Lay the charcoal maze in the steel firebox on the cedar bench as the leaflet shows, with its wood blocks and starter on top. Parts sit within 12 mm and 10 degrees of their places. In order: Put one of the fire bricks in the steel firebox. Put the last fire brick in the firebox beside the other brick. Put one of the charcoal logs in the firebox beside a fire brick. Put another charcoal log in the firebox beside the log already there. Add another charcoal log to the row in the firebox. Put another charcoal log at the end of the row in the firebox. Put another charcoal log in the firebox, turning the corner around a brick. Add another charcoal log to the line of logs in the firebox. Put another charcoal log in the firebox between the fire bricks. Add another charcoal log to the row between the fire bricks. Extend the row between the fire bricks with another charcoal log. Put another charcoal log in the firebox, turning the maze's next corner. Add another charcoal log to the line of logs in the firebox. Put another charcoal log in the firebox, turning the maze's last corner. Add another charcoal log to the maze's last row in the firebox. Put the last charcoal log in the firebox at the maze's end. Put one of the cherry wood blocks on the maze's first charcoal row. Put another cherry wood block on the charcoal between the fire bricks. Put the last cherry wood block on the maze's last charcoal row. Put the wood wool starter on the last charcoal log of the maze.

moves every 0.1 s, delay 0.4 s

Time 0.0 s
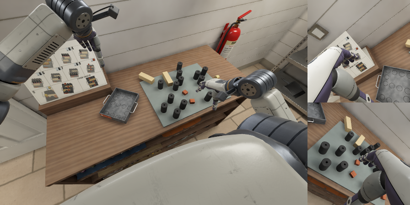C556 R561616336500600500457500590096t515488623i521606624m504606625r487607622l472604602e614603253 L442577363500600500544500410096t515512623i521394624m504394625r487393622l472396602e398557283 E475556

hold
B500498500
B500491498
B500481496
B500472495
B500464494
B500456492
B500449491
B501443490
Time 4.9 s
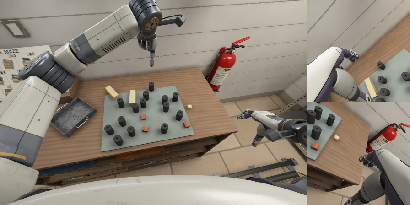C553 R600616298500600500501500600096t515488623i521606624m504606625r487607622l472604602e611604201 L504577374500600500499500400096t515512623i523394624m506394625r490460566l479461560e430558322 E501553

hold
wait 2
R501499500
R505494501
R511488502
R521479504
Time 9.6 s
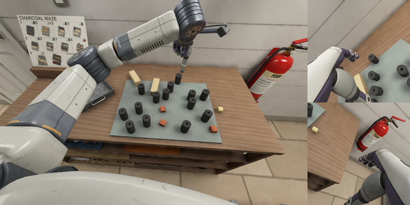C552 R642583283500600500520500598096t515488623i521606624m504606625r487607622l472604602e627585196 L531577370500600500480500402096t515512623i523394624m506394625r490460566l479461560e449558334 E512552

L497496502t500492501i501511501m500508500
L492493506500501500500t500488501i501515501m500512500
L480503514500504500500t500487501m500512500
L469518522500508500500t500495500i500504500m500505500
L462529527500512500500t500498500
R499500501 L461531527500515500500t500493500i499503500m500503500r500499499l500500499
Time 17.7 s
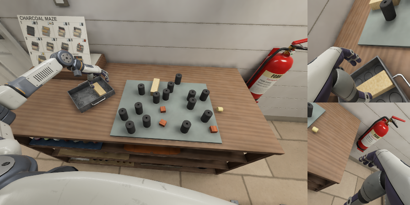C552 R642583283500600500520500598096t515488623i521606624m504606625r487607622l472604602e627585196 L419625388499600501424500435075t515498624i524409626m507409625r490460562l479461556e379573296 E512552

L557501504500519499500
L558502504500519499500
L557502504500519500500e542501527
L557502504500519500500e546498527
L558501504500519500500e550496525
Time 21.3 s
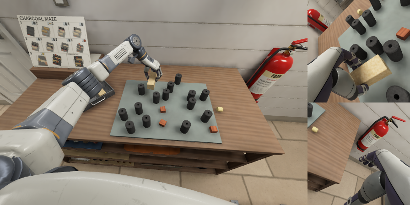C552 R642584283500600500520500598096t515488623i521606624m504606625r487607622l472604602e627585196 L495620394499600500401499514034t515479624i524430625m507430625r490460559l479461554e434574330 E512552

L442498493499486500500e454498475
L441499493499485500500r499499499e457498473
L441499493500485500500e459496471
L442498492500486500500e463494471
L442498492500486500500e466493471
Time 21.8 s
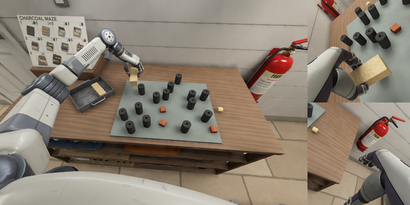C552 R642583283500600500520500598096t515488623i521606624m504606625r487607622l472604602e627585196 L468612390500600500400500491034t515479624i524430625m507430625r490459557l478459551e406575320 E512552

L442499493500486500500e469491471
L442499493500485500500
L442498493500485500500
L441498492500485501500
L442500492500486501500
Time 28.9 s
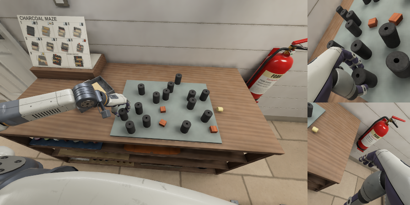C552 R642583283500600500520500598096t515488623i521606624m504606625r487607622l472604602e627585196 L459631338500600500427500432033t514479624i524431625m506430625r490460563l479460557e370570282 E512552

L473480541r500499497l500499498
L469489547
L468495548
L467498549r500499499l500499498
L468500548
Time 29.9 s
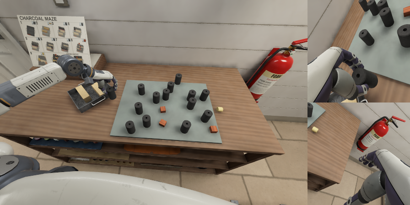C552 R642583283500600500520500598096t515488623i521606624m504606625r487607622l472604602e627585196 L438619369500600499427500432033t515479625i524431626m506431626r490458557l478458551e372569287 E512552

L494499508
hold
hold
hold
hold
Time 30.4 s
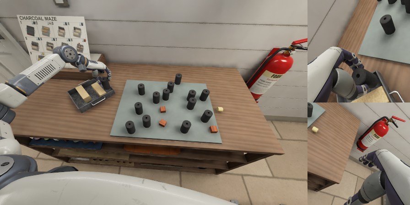C552 R642583283500600500520500598096t515488623i521606624m504606625r487607622l472604602e627585196 L426619386500600499427500432033t515479625i524431626m506431626r490458556l478458551e378573296 E512552

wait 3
L500505500501500500500
L500512500
L500520499
L501524499e501505499
L501523499e501504499
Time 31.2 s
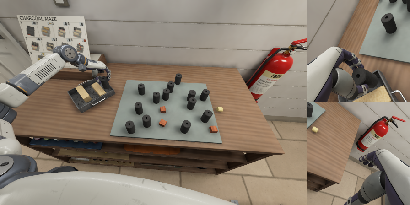C552 R642583283500600500520500598096t515488623i521606624m504606625r487607622l472604602e627585196 L425619387500600500427500432033t515479625i524431626m506431626r490458556l478458551e379573296 E512552

L501519499
L501514499
L501509500
L500504500
hold
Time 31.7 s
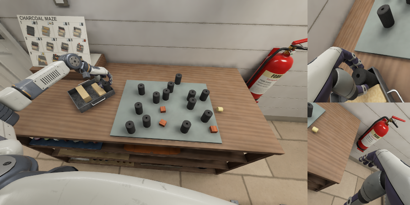C552 R642583283500600500520500598096t515488623i521606624m504606625r487607622l472604602e627585196 L426629387500600500427500432033t515479625i524431626m506431626r490458556l478458551e379575295 E512552

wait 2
Lt500489498i499505499m500505498
L500500500t501500500i500501500m500501500
L500499500t500502500i500498500m500498500
L500497500t500504500i500496500m500496500
L500490500t500509500i500488500m500488500r500501502l500501501
L502482500t500515499i500483499m500482499r501503503l501503503
L511474500t500510499i500487499m500487499r500501506l500501504
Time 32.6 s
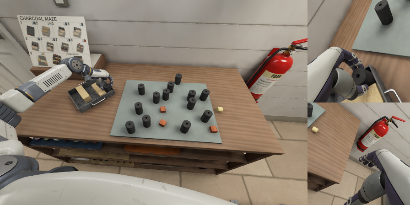C552 R642584283500600500520500598096t515488623i521606624m504606625r487607622l472604602e627585196 L426632387500600501427500432035t514480625i524430626m506430626r490458556l478458551e379577295 E512552

L522472499t500504500r500501504l500501503
L537481499i500499500m500499500r500500503l500499504
L548493498r500500502l501501504
L555501498r500500502l501501504
L554502498r500500502
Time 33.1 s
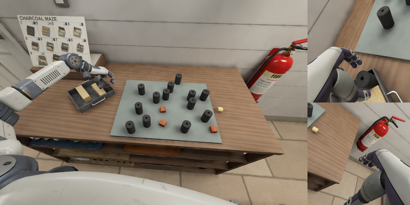C552 R642583283500600500520500598096t515488623i521606624m504606625r487607622l472604602e627585196 L427626387500600501427500432065t515494624i524414625m506414625r490460559l478460553e379575296 E512552

L555502498r500500502e522507520
L555502498r500500502
L553503498
L550503498
L539501499
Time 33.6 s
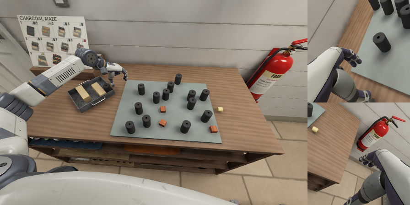C552 R642583283500600500520500598096t515488623i521606624m504606625r487607622l472604602e627585196 L450621386500600500427500432066t515494625i524413625m506412625r490460564l479461559e386578303 E512552

L527501499
L514501499
hold
hold
hold
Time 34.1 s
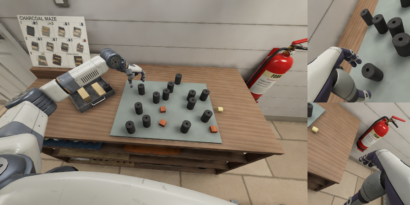C552 R642584283500600500520500598096t515488623i521606624m504606625r487607622l472604602e627585196 L475622385500600500427500432066t515494625i524413625m506412625r490460566l479461559e398582312 E512552

L500510500t500489500i500513500m500512500
L501519500499500499500
L501523500t500490500i500512500m500512500
L500517501t500490500i500512500m500512500
L500510500t500490500i500510500m500511500
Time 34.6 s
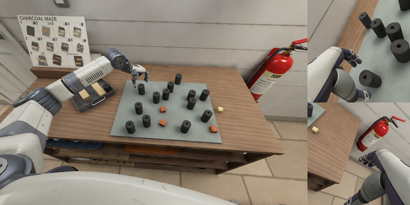C552 R642583283500600500520500598096t515488623i521606624m504606625r487607622l472604602e627585196 L479623385500600501427500432065t515493625i524413625m506413625r490460566l479461559e401583314 E512552

Lt500490500i499500500m500505500
Lt501496499i499502499m500501499
Lt502489497i499506498m500504497r500499498l500499498
Lt502482495i499512497m500509496r500500497l501500497
L500500500t502481495m500510497l501500497
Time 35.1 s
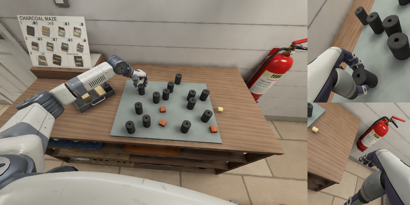C552 R642583283500600500520500598096t515488623i521606624m504606625r487607622l472604602e627585196 L479631385501600500427501432035t514480625i524431626m506430626r490460566l479461559e402586313 E512552

L500494500t502480495i498512497m500510497r500500497l501500497
L499485500r500500497
L494471502l500500498
L486461503r500500497l500500498
L472461505
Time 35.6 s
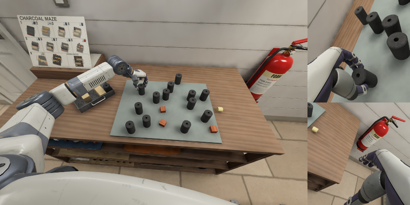C552 R642583283500600500520500598096t515488623i521606624m504606625r487607622l472604602e627585196 L479631385501600500427500432033t515479624i524430625m506430625r490460563l479461557e402586313 E512552

L460469506r500499497l500499498
L449479508
L446488509e476486486
L445495510r499499499l500499499e478488485
L446498510
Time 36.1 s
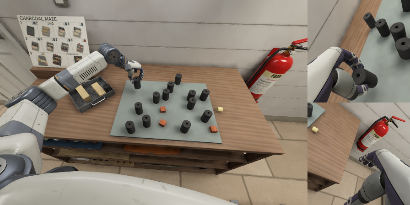C552 R642584283500600500520500598096t515488623i521606624m504606625r487607622l472604602e627585196 L471616386500600500427500432033t515479624i524430625m506430625r490460559l479461553e398580313 E512552

L445500509
L445500509r500498499l500499499
L446500509500500501500
L450500509
L460500507
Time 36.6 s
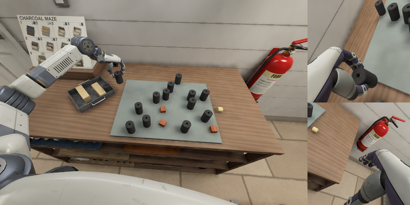C552 R642583283500600500520500598096t515488623i521606624m504606625r487607622l472604602e627585196 L444611391501600500427500432033t515479624i524430625m506430625r490459557l478459552e387574306 E512552

L472500504
L486500502
hold
hold
hold
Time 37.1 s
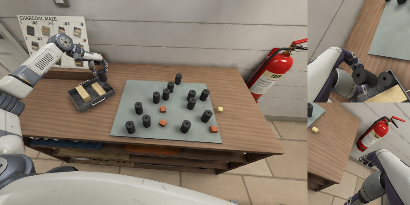C552 R642583283500600500520500598096t515488623i521606624m504606625r487607622l472604602e627585196 L420611395500600500427500432033t515479624i524430625m506430625r490457556l478458551e383572302 E512552

hold
L500499500
hold
hold
L500499500
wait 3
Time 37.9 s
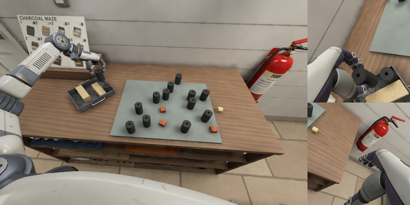C552 R642583283500600500520500598096t515488623i521606624m504606625r487607622l472604602e627585196 L418611395500600500427500432033t515479624i524430625m506430625r490457556l478458551e382572302 E512552

L500505500
L501512500500500499500
L501522500
L500527500
L500530500e501506498
L500529500e502507498
L500526499
L501522499
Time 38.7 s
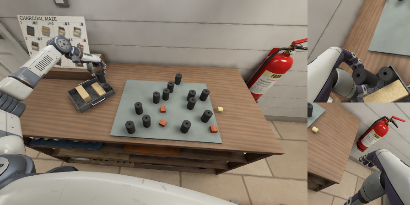C552 R642583283500600500520500598096t515488623i521606624m504606625r487607622l472604602e627585196 L418616395501600500427500432033t515479624i524430625m506430625r490457556l478458551e383573301 E512552

L501515499
L501510500
L500505500
hold
hold
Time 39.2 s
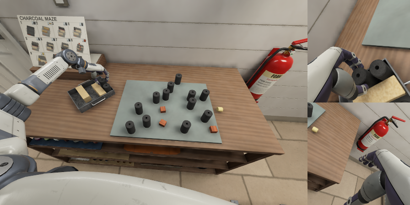C552 R642583283500600500520500598096t515488623i521606624m504606625r487607622l472604602e627585196 L418630395501600500427500432033t515479624i524430625m506430625r490457556l478458551e384578301 E512552

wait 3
L500501499
hold
hold
Lt501490498i500506499m500505499
L500500500t500501500i500501500m500501500
L500499500t500502500i500498500m500498500
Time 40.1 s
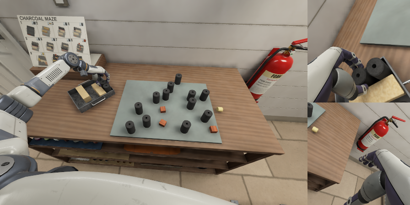C552 R642584283500600500520500598096t515488623i521606624m504606625r487607622l472604602e627585196 L418632395501600500427501432033t515479624i524430625m506430625r490457556l478458551e384579301 E512552

L500497500t500504500i499496500m500496500
L501490499t500509500i500488500m500488500r500501502l500501501
L505482496t500514500i500484500m500484500r500503503l501503503
L518479486t500510500i500488500r500501505l500501504
L532481475m500494500r500501503l500501503
L542488467r500500502l501501506
L545493464r500499504
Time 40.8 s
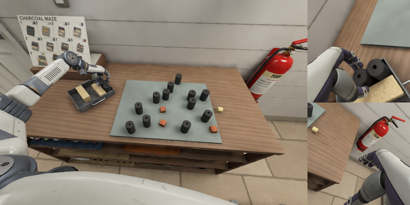C552 R642584283500600500520500598096t515488623i521606624m504606625r487607622l472604602e627585196 L419630394501600500427500432049t515486624i524422625m506422625r490458557l478459551e384578301 E512552

L546497464r500500504
L547499463e494496494
L546500463
L546500463r500501501
L546500464500500500500
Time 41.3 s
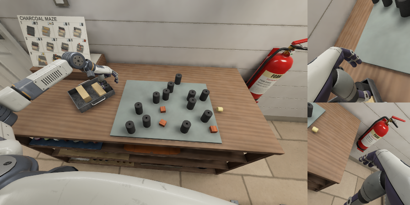C552 R642584283500600500520500598096t515488623i521606624m504606625r487607622l472604602e627585196 L437623381500600500427500432066t514494624i524413625m506413625r490459563l479461559e378575295 E512552

L547500464r500501501
L545500465r500500501
L543500466
L534500473
L524500481
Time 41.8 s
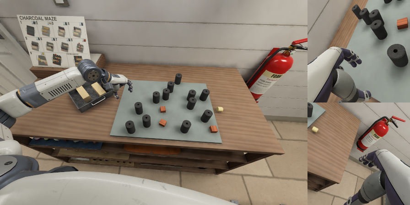C552 R642583283500600500520500598096t515488623i521606624m504606625r487607622l472604602e627585196 L460623362500600500427500432066t514494624i524413625m506413625r490460565l479461559e378575294 E512552

L512500490
hold
hold
hold
L501510501t501488500i500512500m500512500
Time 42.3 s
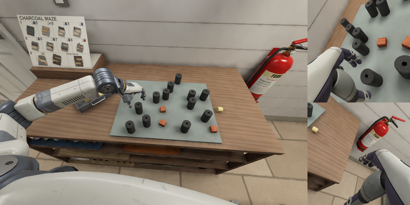C552 R642583283500600500520500598096t515488623i521606624m504606625r487607622l472604602e627585196 L477622349500600500427500432066t514494624i524413625m506413625r490460566l479461559e384582298 E512552

L502520501
L501522500t500488500i500512500m500512500
L500517500t500490500i500512500m500512500
L500510500t500491500i500511500m500511500
Lt500494500i500503500m500501500
Lt500494499i499502499m500502499r500500499
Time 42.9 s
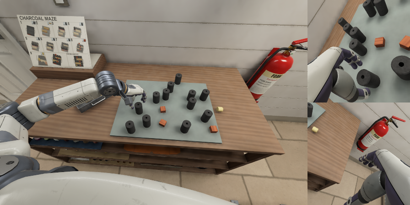C552 R642583283500600500520500598096t515488623i521606624m504606625r487607622l472604602e627585196 L478626349500600500427500432049t515486624i524422626m506422625r490460566l479461559e385584298 E512552

Lt501486497i499505498m500505497r500500497l500500498
Lt502481495i499509497m500509496l501500497
L499500500r500500497
L500493500t502479495i499511498m499511497r500500497l501499497
L499484501r500500497
L495470505i498511498r500500497l500500498
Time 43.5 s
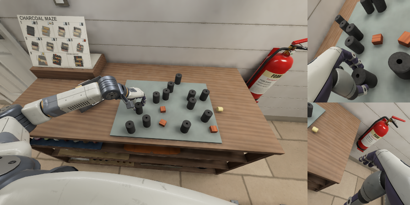C552 R642583283500600500520500598096t515488623i521606624m504606625r487607622l472604602e627585196 L478631349500600500427501432035t515480625i524430625m506429625r490460565l479461559e385586297 E512552

L488461510m500511497r500500497l500500498
L477461519
L467470527
L460480533t501479495r500499498l500499498
L457488535
